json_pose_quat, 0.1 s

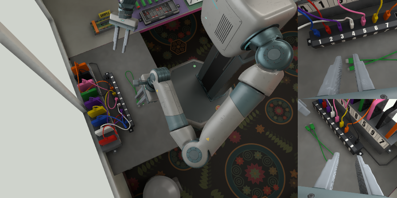R 498 -208 178, 45 45 -77, 70 -71 0, 37. L 514 60 100, 40 -5 -92, -12 -99 0, 24. Base. Camera 609 388 1226, -12 -27 -96, -91 42 0
{"right": {"position": [0.498, -0.208, 0.178], "rotation": [0.129, -0.870, -0.357, -0.313], "gripper": 0.037}, "left": {"position": [0.514, 0.060, 0.100], "rotation": [0.012, 0.977, -0.057, 0.203], "gripper": 0.024}, "base": [0.000, 0.000, 0.000]}

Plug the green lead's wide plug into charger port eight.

{"right": {"position": [0.485, -0.232, 0.175], "rotation": [0.086, -0.914, -0.293, -0.266], "gripper": 0.033}, "left": {"position": [0.502, 0.060, 0.096], "rotation": [0.026, 0.972, -0.151, 0.175]}}
